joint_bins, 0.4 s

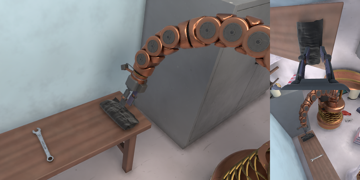R joints 46 19 14 15 3 17 5, 431 -573 375, 31 -6 -95, -93 -23 -29, 33. Torso joints 117. Camera 779 65 1023, -40 -67 -62, -89 45 9

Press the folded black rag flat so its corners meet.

132 131 110 118 109 147 167 146 128
